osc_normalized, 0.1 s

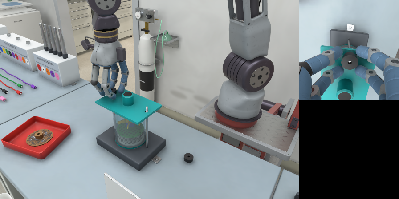R 708 -247 181, 0 -1 -100, -99 -17 1, 20, tips 18 -17 147, 18 19 147, -18 17 147, -18 -17 147. Base. Camera 1080 207 511, -65 -54 -53, -64 77 0

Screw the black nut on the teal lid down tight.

[-0.002, 0.002, 0.000, 0.002, 0.000, 0.334, 0.76, 0.000, 0.000, 0.000, 0.000, 0.000, 0.000, 0.000, 0.000, 0.000, 0.000, 0.000, 0.000, 0.000, 0.000, 0.000]
